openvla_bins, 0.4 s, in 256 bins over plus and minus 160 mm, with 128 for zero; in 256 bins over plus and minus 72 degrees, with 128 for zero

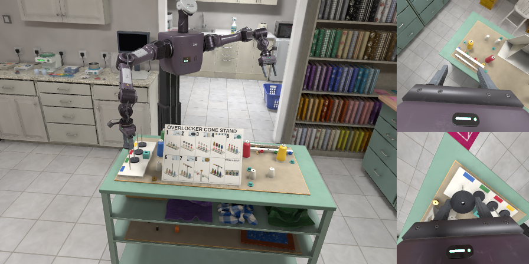R -387 71 1603, -4 89 46, -59 -40 71, 58. L 473 -375 1899, 23 97 -7, -89 18 -41, 71. Base. Camera 1808, 4 -89 -46

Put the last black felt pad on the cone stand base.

127 135 131 128 128 127 131 128 128 128 128 128 128 165 128 128 128
